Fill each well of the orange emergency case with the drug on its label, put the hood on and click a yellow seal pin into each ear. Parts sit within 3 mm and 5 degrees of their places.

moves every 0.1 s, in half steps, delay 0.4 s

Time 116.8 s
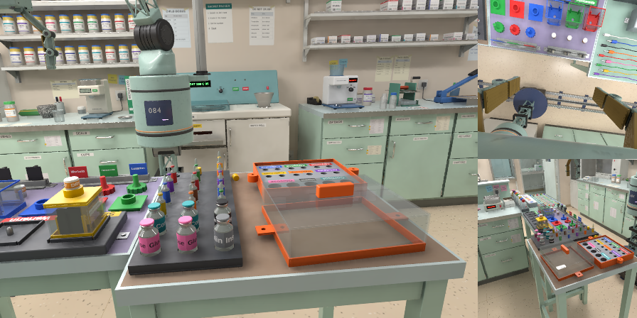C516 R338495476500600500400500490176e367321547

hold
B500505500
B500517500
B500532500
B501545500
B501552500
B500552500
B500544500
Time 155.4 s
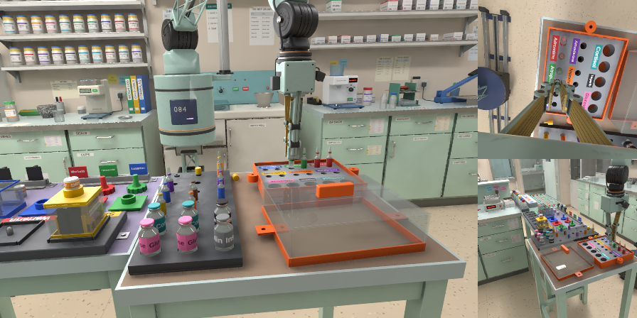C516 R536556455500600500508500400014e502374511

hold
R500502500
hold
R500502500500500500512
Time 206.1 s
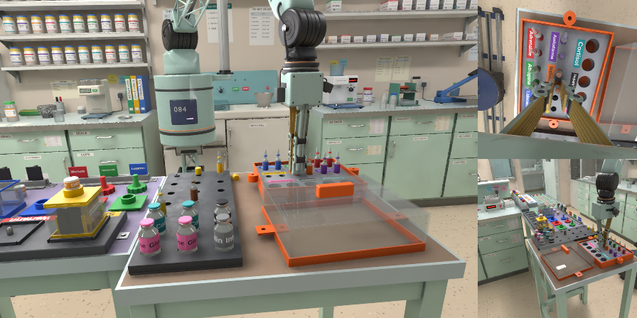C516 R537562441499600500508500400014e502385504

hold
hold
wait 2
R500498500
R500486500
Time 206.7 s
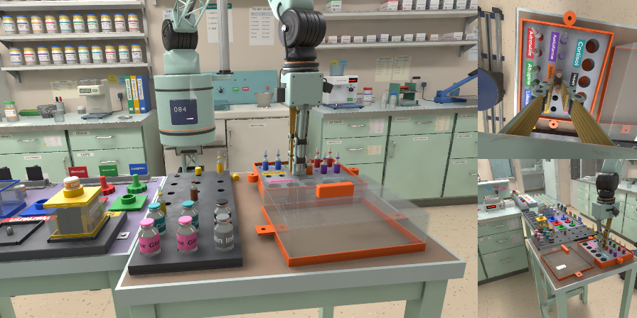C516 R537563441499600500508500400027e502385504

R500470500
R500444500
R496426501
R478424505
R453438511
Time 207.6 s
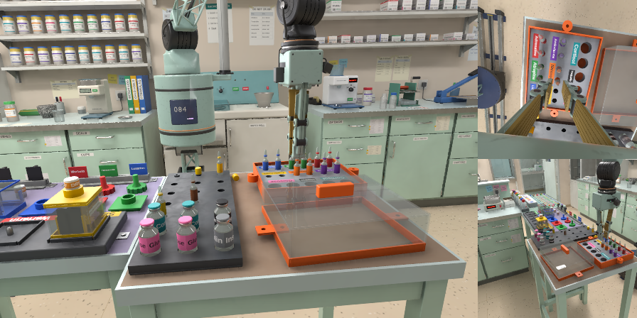C516 R536548441500600499508499400027e498374509

R387506528
R388504526
R394504524
R406504522
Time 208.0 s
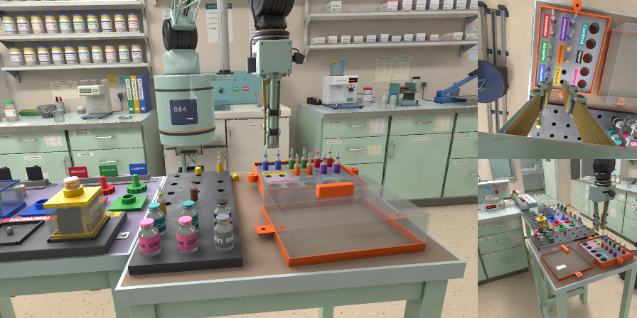C516 R514544446500600499508499400027e483363509

R432502516
R457502510
R480502504
hold
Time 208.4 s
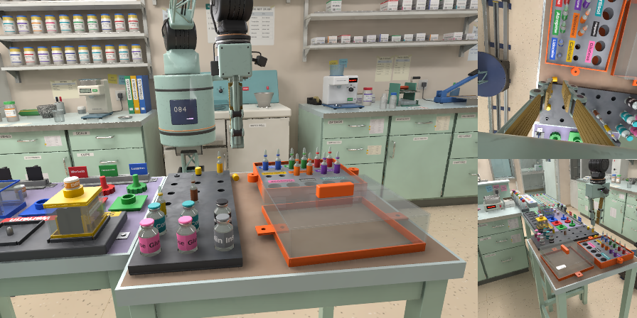C516 R494545451501600499508499400027e473359509

hold
hold
R500510500
R500522500
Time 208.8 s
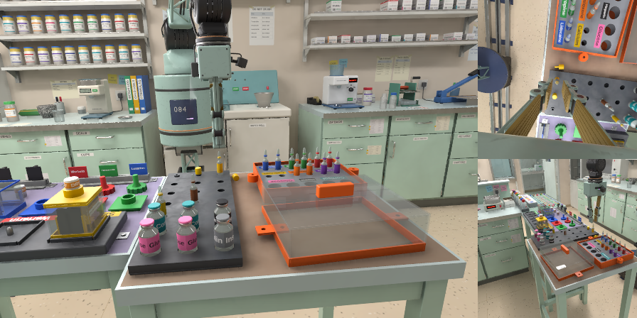C516 R484546454501600499508499400027e467357508

R500540500
R500552500
R499560498
R500560500
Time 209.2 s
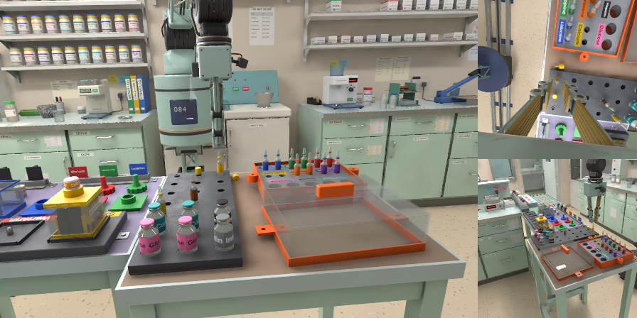C516 R484546454500600500508500400027e468358508

R500544500
R500528500
R500512500
hold
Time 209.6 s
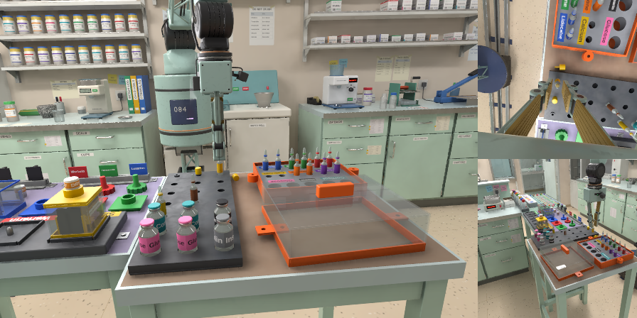C516 R484556454499600500508500400027e469365503

hold
R500500500500500500484
hold
hold
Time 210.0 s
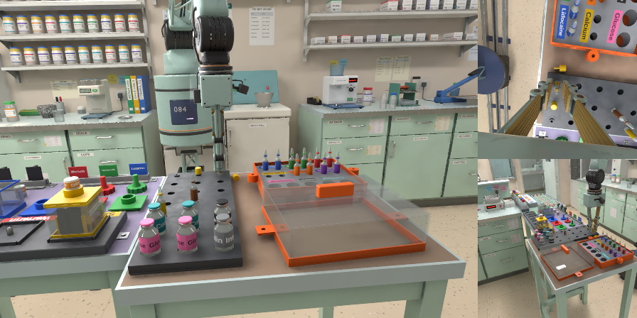C516 R484563453499600500508500400027e470370499

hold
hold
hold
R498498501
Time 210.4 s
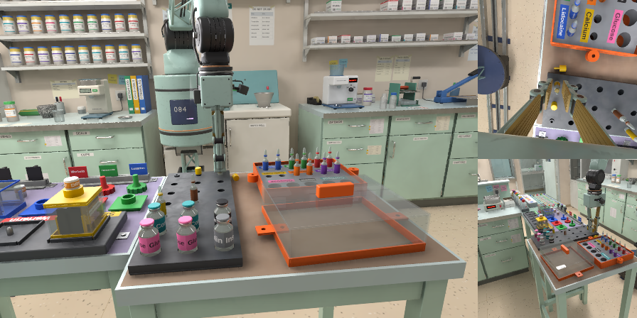C516 R484563453499600500508500400024e470370499

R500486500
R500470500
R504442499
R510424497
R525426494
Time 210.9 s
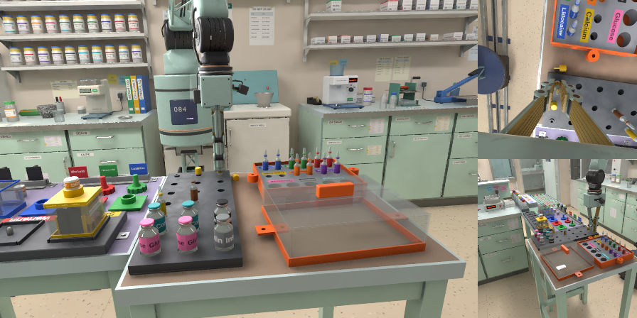C516 R484563454499600500508500400014e470370499

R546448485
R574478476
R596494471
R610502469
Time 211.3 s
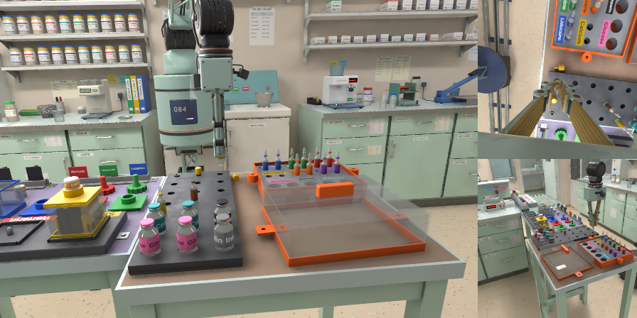C516 R486549453500600499508499400015e469360506

R611502466
R609500467
R601506469
R581524476
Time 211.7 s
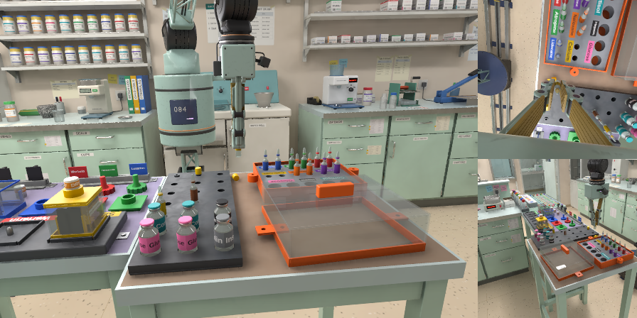C516 R504546447498600501508501400014e480363508

R554542485
R527548491
R510538497
R500520500
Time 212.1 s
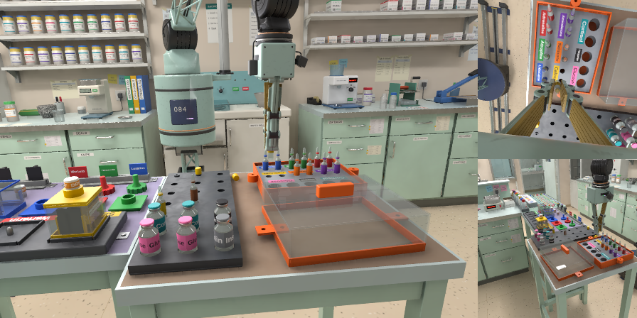C516 R524547441497600501508501400014e492371507

hold
hold
R500500500
hold
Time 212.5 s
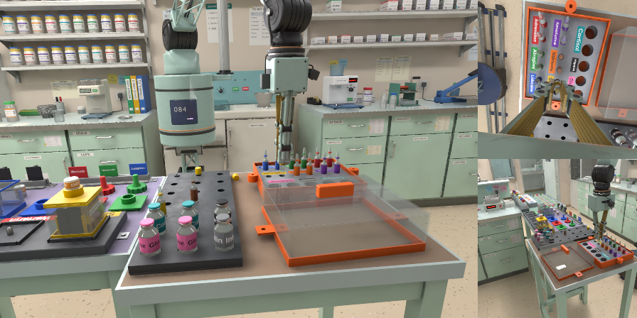C516 R527554440499600500508500400014e495377505

R500506500
R499512498
R499522498
R497530499
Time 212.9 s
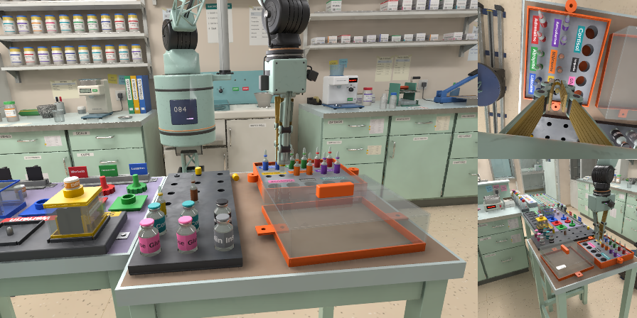C516 R527555440500600500508500400014e494377505

R498532501
R500528500
R500516500
hold
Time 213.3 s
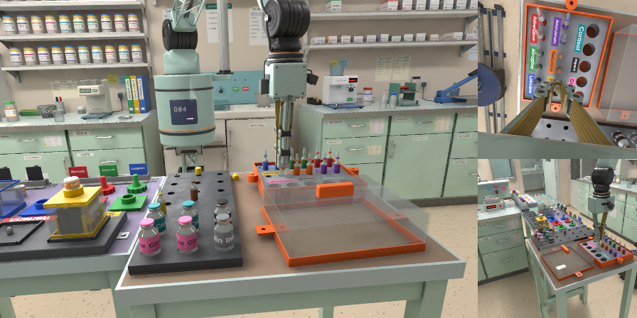C516 R527559440499600500508500400014e495380503

R500502500
hold
hold
R500502500500498500512
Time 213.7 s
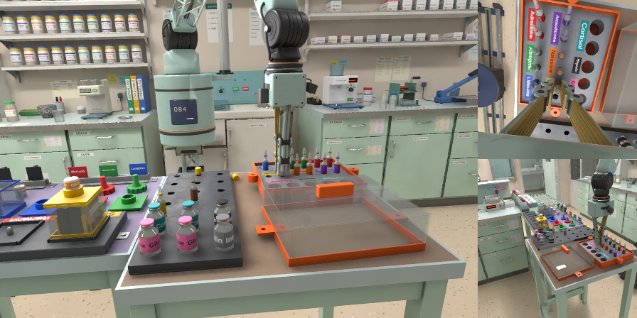C516 R527562440499600500508500400014e496383502

hold
hold
hold
hold
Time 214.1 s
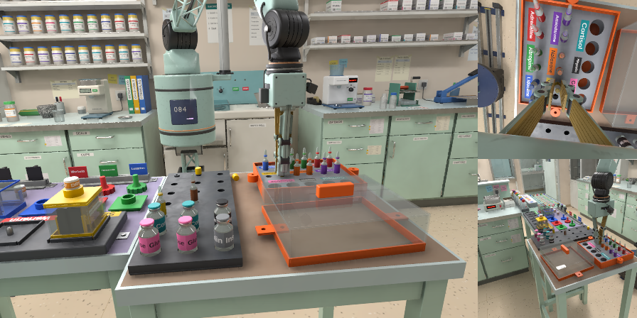C516 R527562440499600500508500400014e496383502

hold
R500494500
R500482500
R500460500
R502436499
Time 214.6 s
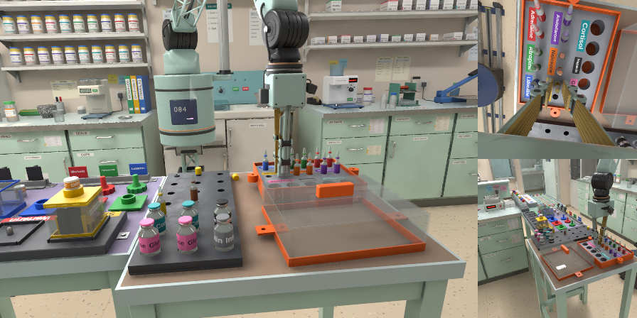C516 R527563440499600500509500400027e496383502

R494422494
R479428486
R456450468
R433474450
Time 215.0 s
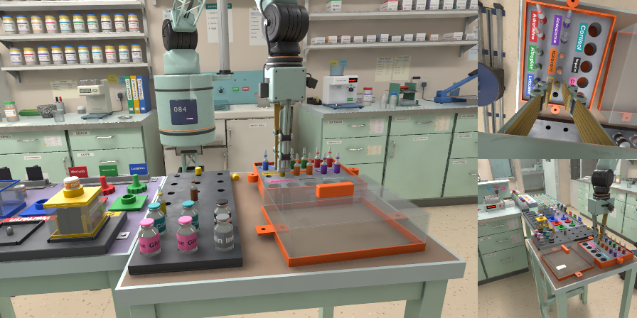C516 R527555440500600500509500400027e494377504

R416490437
R411500432
R411502432
R411504432
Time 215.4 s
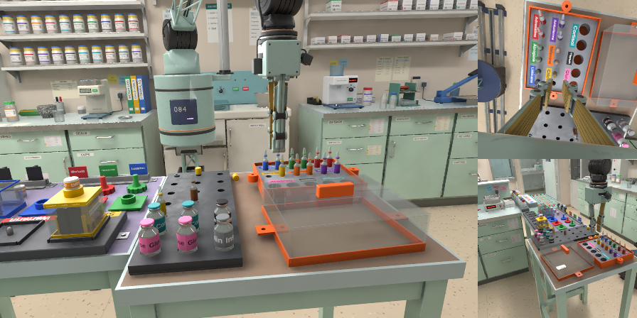C516 R519544434500600499509500400027e487371505

R410504430
R411504432
R411504432
R411504434
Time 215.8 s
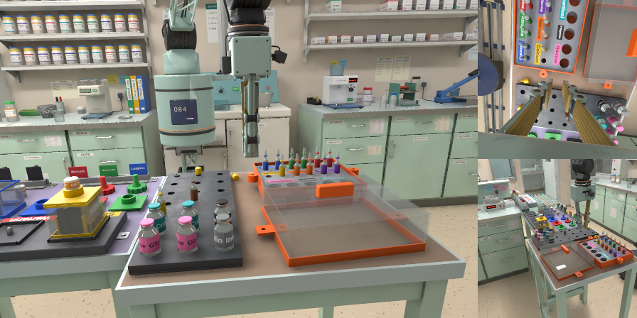C516 R503544422500600501509501400027e477374500

R411504432
R411504432
R416502435496502501500
R422504441
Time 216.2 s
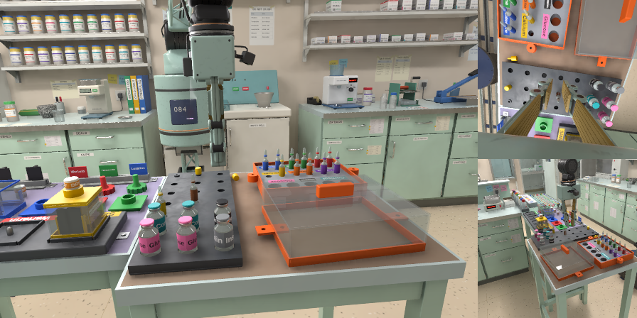C516 R485544408500600501509501400027e465379492

R436502451
R456502468
R477502482
hold
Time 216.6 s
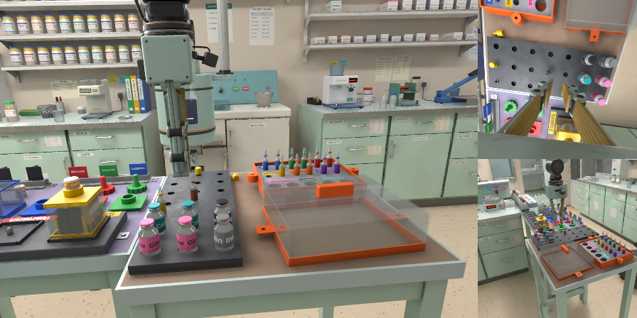C516 R467545395500600501509501400027e454386486

hold
hold
hold
R500508500
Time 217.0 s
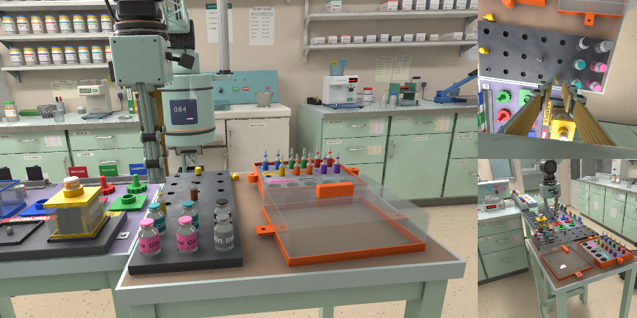C516 R458545389500600500508500400027e447391483

R498520501
R497540499
R497554499
R500562500
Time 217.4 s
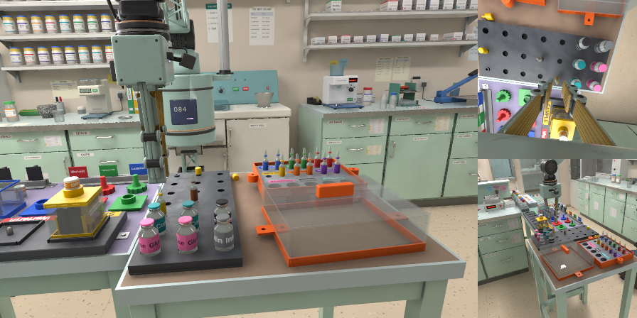C516 R459545389500600500508500400027e447390483

R500560500
R500544500
R500532500
R501514502
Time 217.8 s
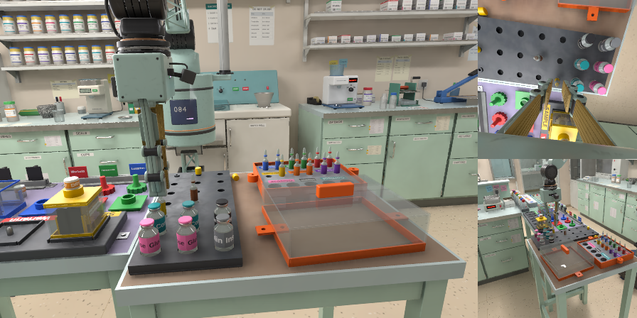C516 R458554389500600500508500400027e448395481

hold
R500500500
R500500500500500500484
hold
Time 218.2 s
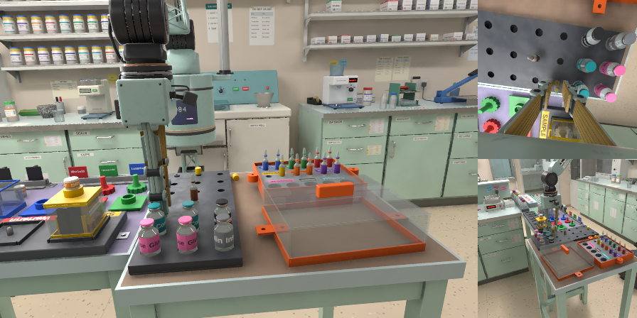C516 R458562389500600500508500400027e448401479

R500500500
hold
hold
hold
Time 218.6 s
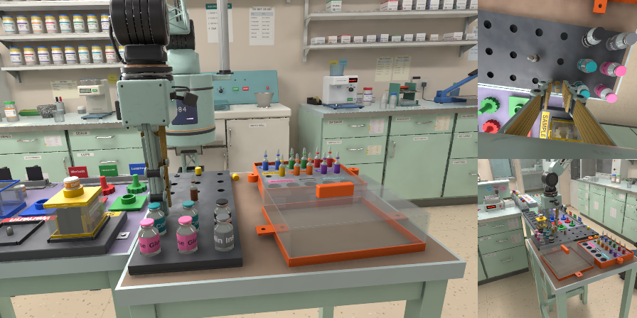C516 R458563389500600500508500400027e448401479

R500498500
R500488500
R500472500
R500442500
R505418503
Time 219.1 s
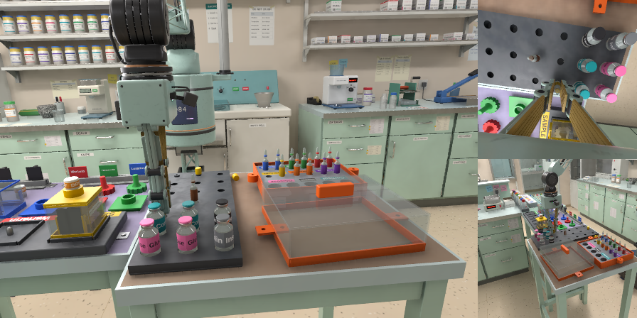C516 R458563389500600500508500400014e448401478

R521406519
R541412535
R563436553
R578462565
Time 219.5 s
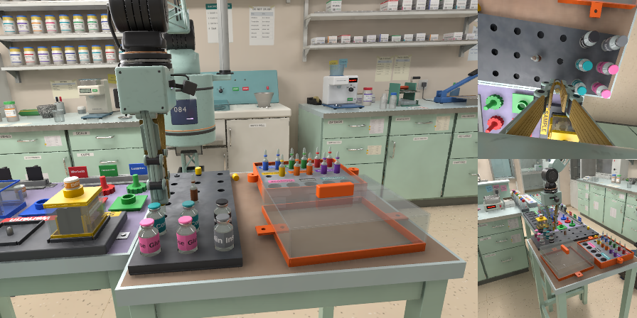C516 R458555389500600499508499400014e448397480

R587488573
R588496577
R587498575
R587500575
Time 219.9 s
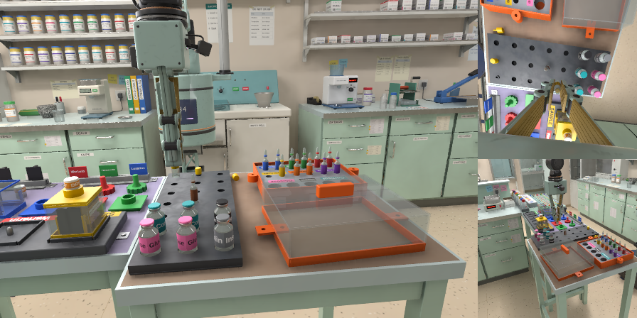C516 R468539397500600498508498400014e452382488

R587500575
R587500575
R588502577
R587506575
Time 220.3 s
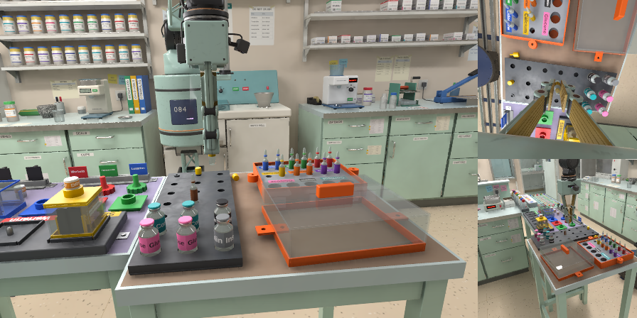C516 R486538412499600498508499400014e463373496

R584518570
R575534562
R553560546
R530574526
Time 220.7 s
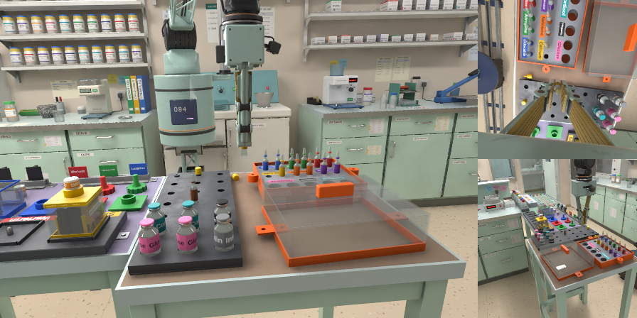C516 R506539429499600499508499400014e478367505

R511566509
R503544501
R500516500
R498506501
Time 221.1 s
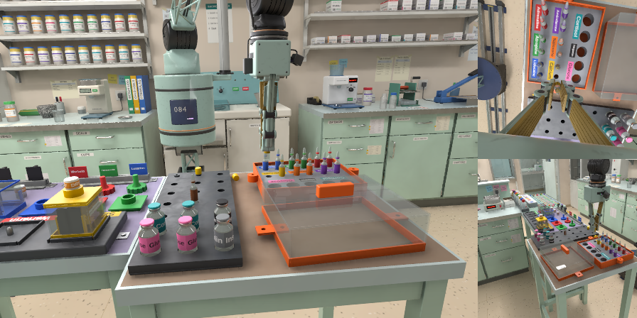C516 R518549439498600500508500400014e488372505

hold
hold
R500508500
R500516500
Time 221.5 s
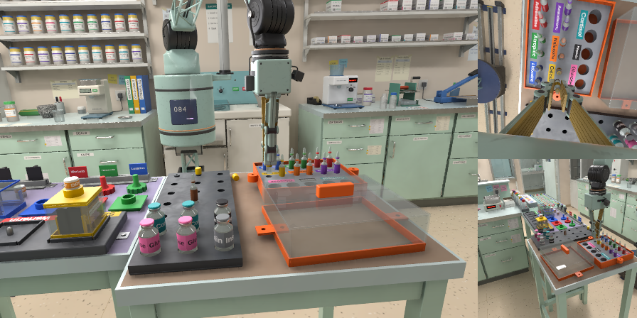C516 R518555439500600500508500400014e489375503

R499528498
R499530498
R500528500
R501522502
